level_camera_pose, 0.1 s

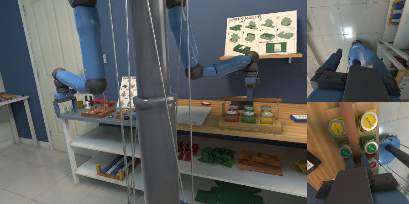R 520 326 1158, 0 100 0, -42 0 -91, 21. L -522 339 1161, 0 100 0, 63 0 78, 94. Base. Camera 1284, -2 26 97, 100 7 0
R630581539500600500458500409021 L370585540500600500563500578094 B500500500

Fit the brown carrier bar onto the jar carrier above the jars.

R630583539500600500458500409015 L369585540
